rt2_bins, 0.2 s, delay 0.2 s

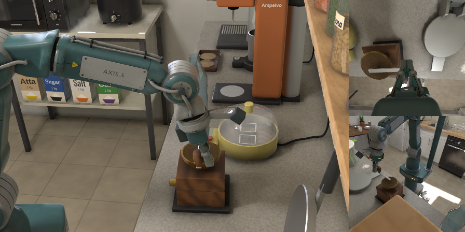R 527 32 183, 26 0 -96, -6 -100 -2, 0. Base. Camera 522 -755 783, -7 85 -52, 100 5 -5

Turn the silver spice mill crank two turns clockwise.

0 129 128 137 128 128 128 255 128 128 128
